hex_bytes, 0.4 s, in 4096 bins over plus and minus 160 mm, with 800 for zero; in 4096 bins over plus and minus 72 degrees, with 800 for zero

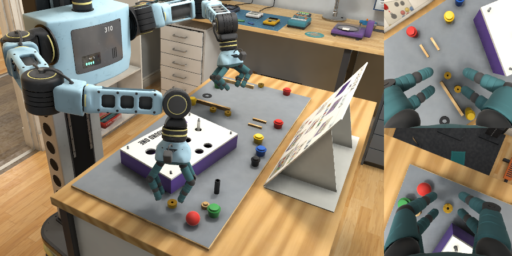R -31 612 705, -4 94 -34, -99 0 12, 38, tips 19 -27 131, 19 27 131, -19 27 131, -19 -27 131. L 158 558 1190, 15 94 -31, -89 -1 -46, 46, tips 18 31 115, 19 -31 115, -19 -31 115, -19 31 115. Base. Camera 679, 2 52 86, 100 -3 0

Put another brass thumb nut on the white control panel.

78D8009317F07FF7FAAA8800800800800800800800800800800800800800800800800800800971800800800800800800800800800800800800800800800
